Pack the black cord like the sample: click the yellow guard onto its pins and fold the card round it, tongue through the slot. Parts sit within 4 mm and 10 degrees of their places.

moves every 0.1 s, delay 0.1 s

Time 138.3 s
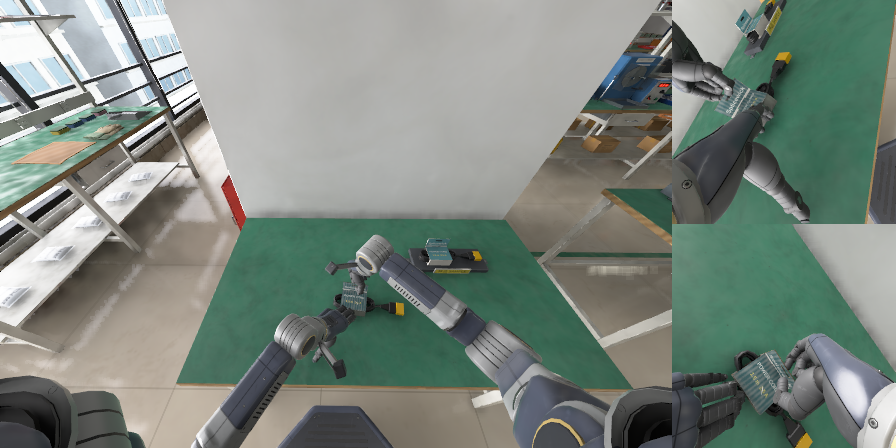C545 R517662342508595470477530592004t517533606i518561607m506544574r490540566l478539559e578619283 L499677309495600495431493428096t514528616i517374607m504369613r486391608l472396603e436635232

Lm499501500
Rt500495501i499504501 Lt501485507i501505507m500519510r501501508
R500501500t499487500i497514501 Li504520517m500529514r502502514
R500499503t498480505i496525505 Lm501528512
R501495505t498483512i497528515 Lt501495502i503514509m501526509r501501505
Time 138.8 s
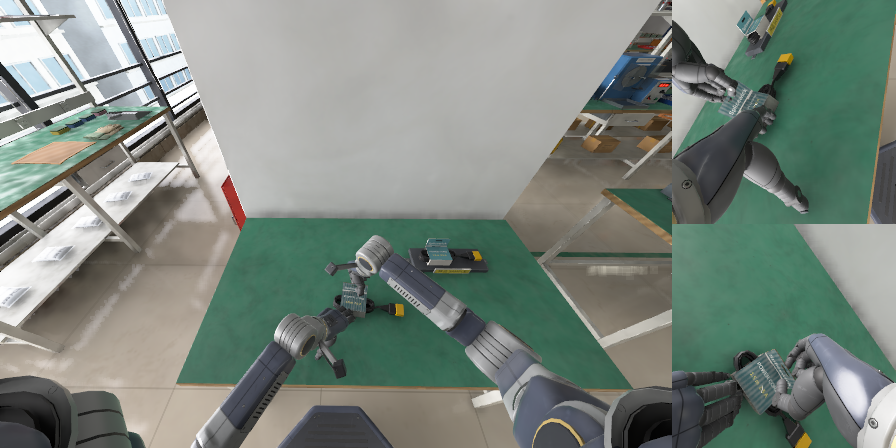C545 R517663342508595470477531592018t517524607i517571609m506544574r490540566l478539559e578619283 L500676310496600497431495428096t514515622i519385619m503384622r487390619l472396603e436635233

R501492504t499479516i499524515 L497505496m501522506r500502501
R502485501501500500500t500475511i501518507e505495504 L496500492m501520504
R505478495503501501500t501480504e509498497 L493492490498500501500
R516479484509505505500t500490499i501504499e516512471 L485481494502501498500m500511501
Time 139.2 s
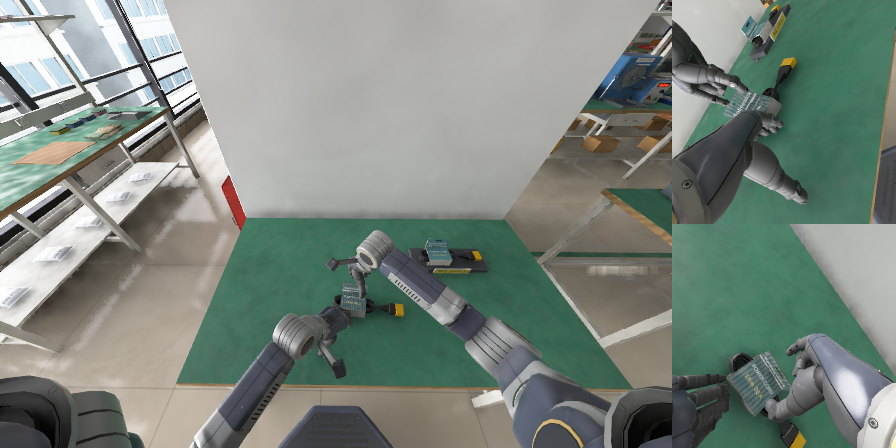C545 R518658343507595471477530593064t515495624i515603624m506544574r490540566l478539559e580618284 L499674308496600497431495428096t515512623i521394624m505404628r488393621l472396603e435634231

R525484474515508507500t500496499e516525442 L479471500506503494500m499494498
R522487475515507507500e503528437 L481473501506503494500m499487497
R516490481511505505500e492522448 L485480501504502495500m500487497
R514494485508504503500e489516454 L487486502503502496500m500492498
